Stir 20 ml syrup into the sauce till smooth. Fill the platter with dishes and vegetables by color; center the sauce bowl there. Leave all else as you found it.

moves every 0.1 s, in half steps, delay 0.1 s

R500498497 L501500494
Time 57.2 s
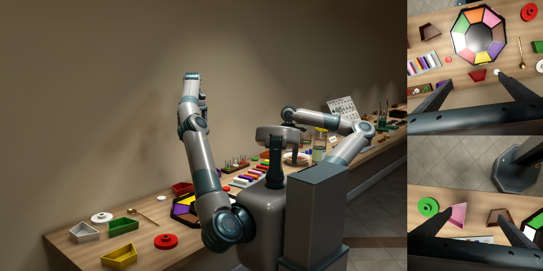C515 R601652679500600500424500434128e679604651 L487611671500600500425500434128e488583595

R500496497 L501498494
R500490497e500494503 L501492494e505498506
R500482497e498486501 L501484494e504488505
R499472496e500476503 L499474496e502478503
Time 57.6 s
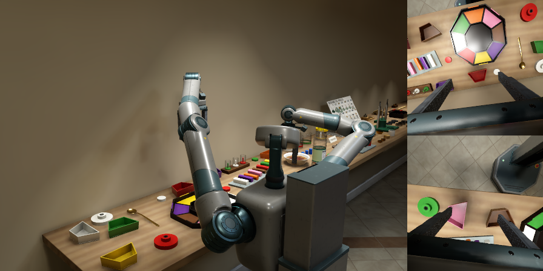C515 R601651679500600500425500434128e679603651 L487609671500600500424500434128e489582595

R499464496e500468503 L498466494e504470505
R499454496e500458503 L499456496e504462505
R500448497e500450503 L501448494e504454505
R500440497e498442501 L501440494e512452509
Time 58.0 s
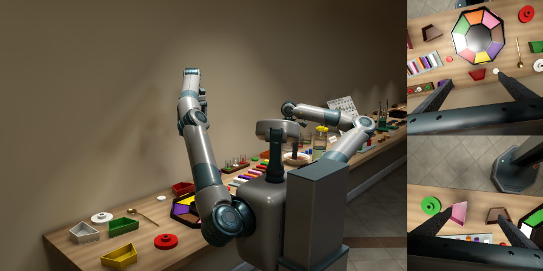C515 R601644679500600500424500434128e679596651 L487603671500600500424500434128e488575595

R500432497e497438500 L501434494e524452512
R500430497e497436500 L501432494e526450511
R500432497e497438500 L501434494e519448508
R500436497e497440502 L501436494e509446506
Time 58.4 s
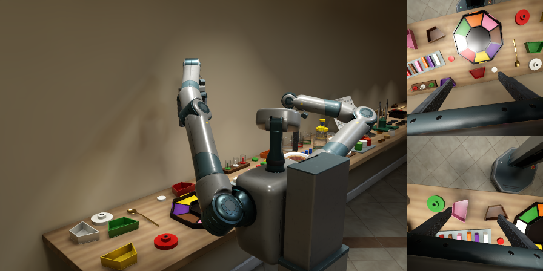C515 R601633679500600500425500434128e679585650 L487592671500600500425500434128e491566596

R498436497e497442502 L500438493e508446504
R498438497e497442502 L498440494e505446504
R499438496e500444503 L499440496e504448505
R500440497e500444503 L501440494e504448505
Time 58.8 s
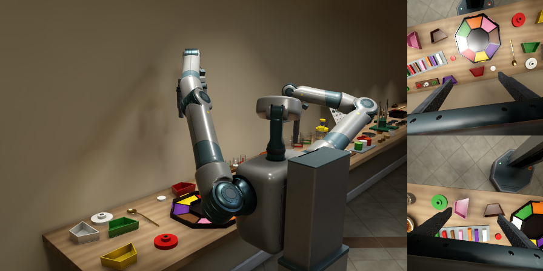C515 R601623679500600500425500434128e679575650 L487581671500600500425500434128e491555596

R500440497e500444503 L501440494e504448505
R500440497e498444501 L500440493e504448505
R500438497e498442501 L500440493e504448505
R500438497e498442501 L500440493e504448505
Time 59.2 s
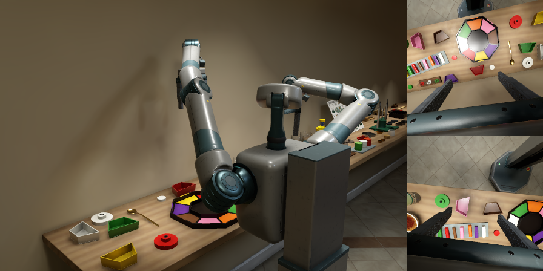C515 R601614679500600500425500434128e679567650 L487572671500600500425500434128e491548596

R499440496e500444503 L501442494e501448504
R499440496e500444503 L501442494e501448504
R499440496e500444503 L501442494e502448506
R500438497e498444501 L501442494e504448505
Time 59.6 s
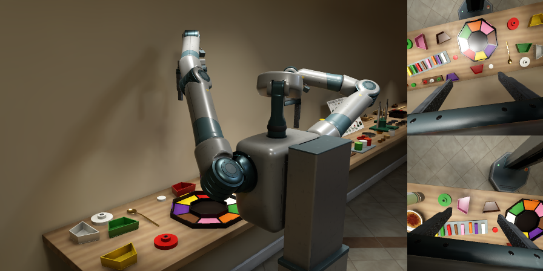C515 R601603679500600500425500434128e679555650 L487561671500600500425500434128e491535596

R500438497e498444501 L500442493e504448505
R500440497e500444503 L500442493e504448505
R499438496e498442501 L500438493e506448505
R499440496e498442501 L501440494e506448505
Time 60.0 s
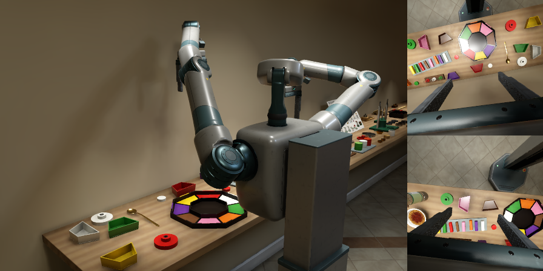C515 R601593679500600500425500434128e679545650 L487551671500600500425500434128e491525596

R499438496e498442501 L501440494e506448505
R500438497e497442502 L501440494e504448505
R500438497e498444504 L500442493e504448505
R499438496e498444504 L500440493e504448505
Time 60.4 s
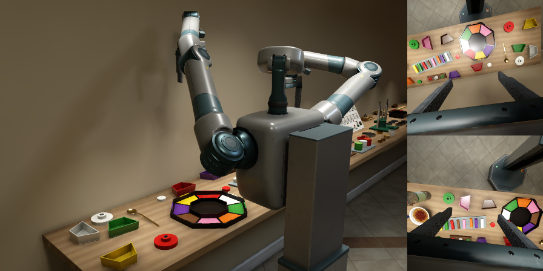C515 R601583679500600500425500434128e679535650 L487541671500600500425500434128e491515596

R499440496e500444503 L500442493e504448505
R499438496e498442501 L500440493e506448505
R500440497e498442501 L501440492e505448506
R500442497e500444503 L501444492e501450504
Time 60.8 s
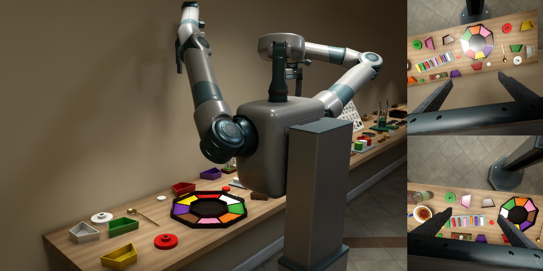C515 R601573679500600500425500434128e679525650 L487531671500600500425500434128e491505596

R499450496e501452504 L501452492e488450501
R499458496e499460506 L500462493e484454499
R499468496e499470506 L498470494e490466500
R499478496 L498480494e500480503
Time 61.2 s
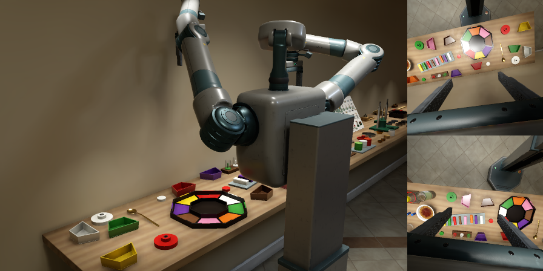C515 R601566679500600500424500434128e679517651 L487524671500600500425500434128e488496595

Le506494505
hold
hold
hold
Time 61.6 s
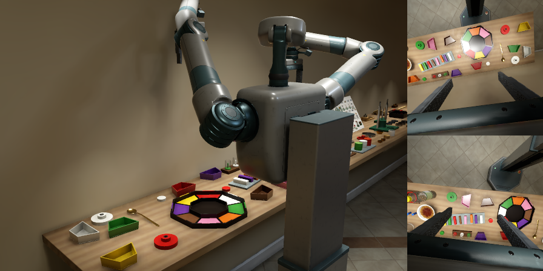C515 R601565679500600500424500434128e679516651 L487523671500600500424500434128e488495595

hold
L510498483
L520498473
L533498458
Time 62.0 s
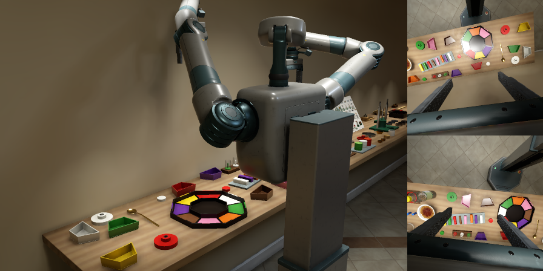C515 R601565680500600500425500434128e679516651 L488523670500600499425499434128e486493593

L542496449
L541498452
L533498460
L519498476
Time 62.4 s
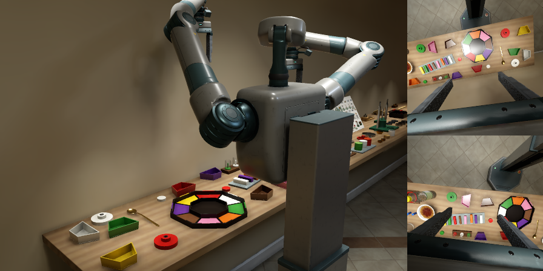C515 R601565679500600500425500434128e679516651 L494523663499600500425500434128e479487585

hold
hold
hold
R499496496
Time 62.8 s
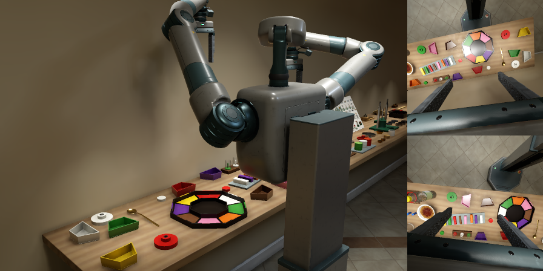C515 R601565680500600500424500434128e679516651 L495523662500600500425500434128e478486584

hold
hold
L501498494
L501498492
L500498490
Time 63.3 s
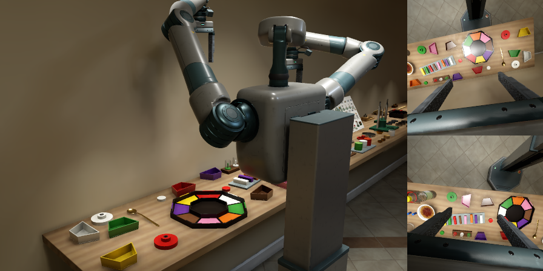C515 R601565679500600500425500434128e679516651 L495523662500600500425500434128e478486584

L500496490
hold
hold
hold
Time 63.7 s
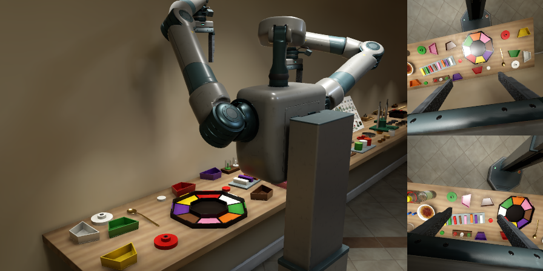C515 R601565679500600500425500434128e679516651 L495523661500600500425500434128e477486583

hold
B500499500
B499494500
B498488501
B497482502
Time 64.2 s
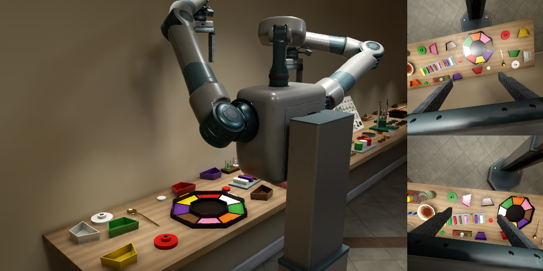C515 R602564680500600500425500434128e681516652 L496523661500600500425500434128e479486584

B496476502
B494469502
B493463503
B493459503
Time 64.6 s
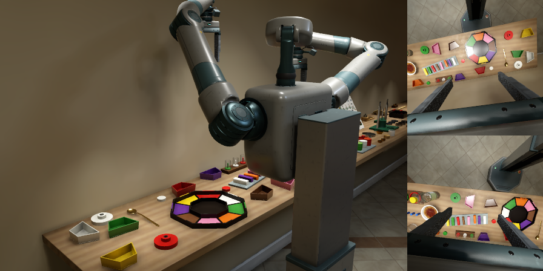C515 R611565686500600500425500434128e691517660 L506523667500600500425500434128e490486591

B492455504
B491451504
B491447504
B491444504
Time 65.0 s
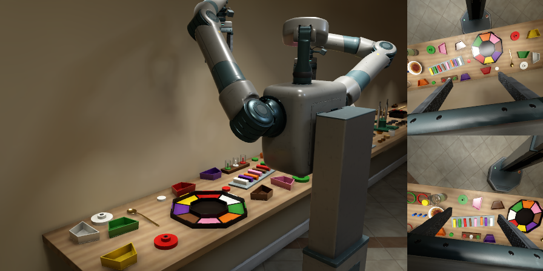C515 R627565697500600500426500433128e708516672 L522523677500600500426500433128e508486600

B490441505
B489439505
B489438505
B490438505
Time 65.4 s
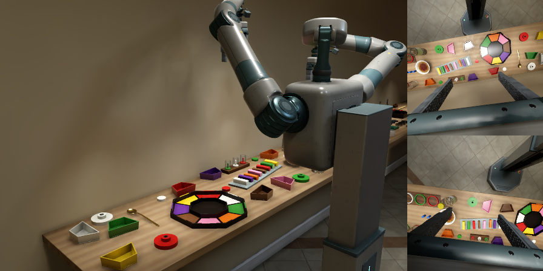C515 R647565712500600500427500432128e728516688 L542523690500600500427500432128e529486613

B490438505
B489439505
B489440505
B490442504
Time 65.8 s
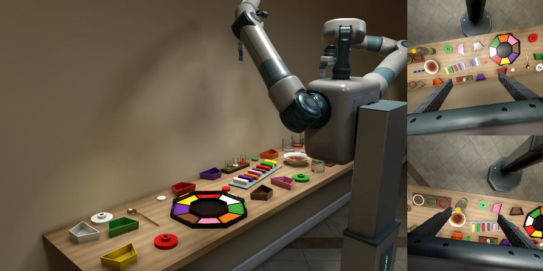C515 R667565727500600500428500431128e749516704 L562523703500600500428500431128e551486626

B491445504
B491449504
B492453504
B492457503
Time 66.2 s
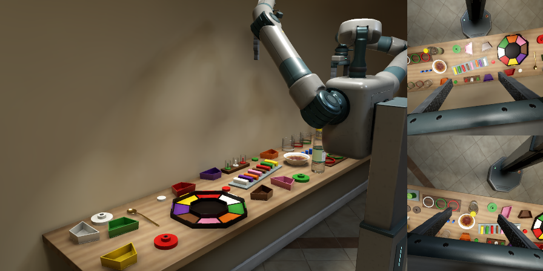C515 R685565741500600499429499430128e766516718 L581523716500600500429500430128e569486638

R498496494 B493461503
B494467503
B496473502
B496478502
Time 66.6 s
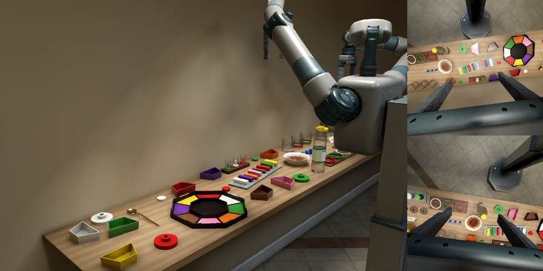C515 R697565750500600500429500429128e777516727 L593523724500600500429500429128e581486645

B497484501
B498491501
hold
L497498492
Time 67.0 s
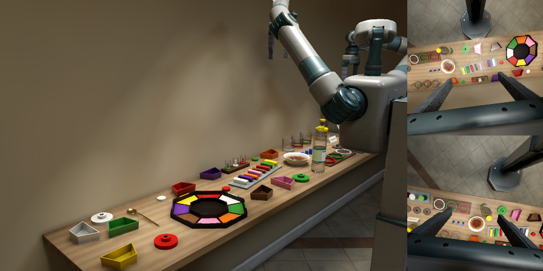C515 R702565753500600499429499429128e781516730 L598523727500600500429500429128e584486648

hold
hold
hold
hold
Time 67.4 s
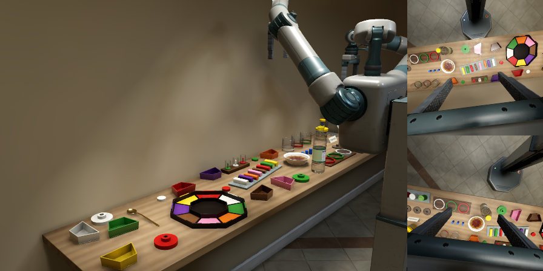C515 R701564753500600500429500429128e781516730 L597523726500600500429500429128e585486648

R500500497 L502498496
R494504495497502502500
R484512492491504504500
R476522491484506509500
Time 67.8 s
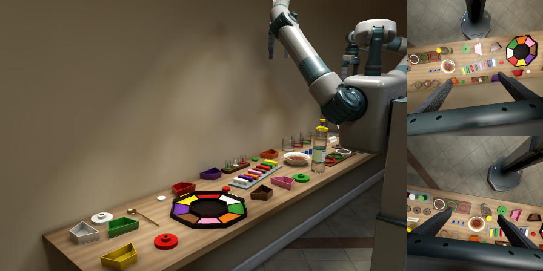C515 R701565753499600499429499430128e781517731 L597523727500600500429500429128e584486648

R467534492477508512500e491544534
R461546492469512516500e490560543
R454554492462516519500e488574547
R448562487456520521500e488586547
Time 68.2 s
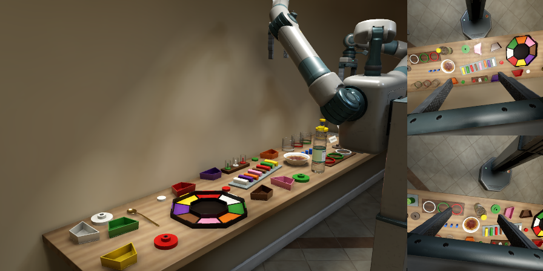C515 R696570752493599487427486433128e780522735 L597523727500600500429500429128e585486648

R442568486448524521500e489598546
R440572483442530523500e490608540
R439576486437536522500e495624534
R443578488434540522500e500636523
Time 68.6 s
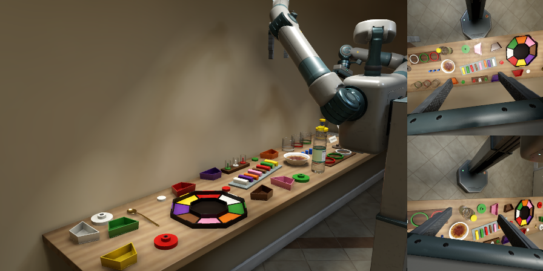C515 R686583750476587458422457455128e778543744 L597523727500600500429500429128e585486648

R447582492430544520500e501638512 Le503504508
R455586496428548517500e505642496
R462590503425552514500e511638482
R473592508423556510500e516634468
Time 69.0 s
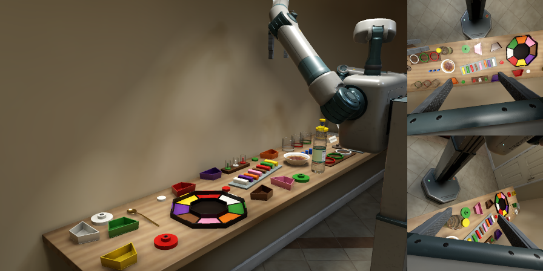C515 R677597750453561436422438498128e778567744 L597523727500600500429500429128e584486648

R484596512423556508500e521628454
R498600517424558505500e524622442
R510604520427556502500
R520608520432556499500
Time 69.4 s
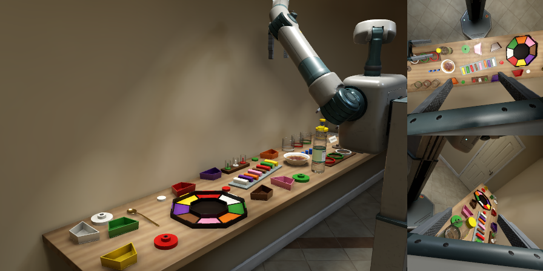C515 R674614753429528435433446550128e783588735 L597523727500600500429500429128e584486648

R529608518436552498500
R536604515442550496500
R544600512446546495500e524564422
R546592508454540495500e522548429
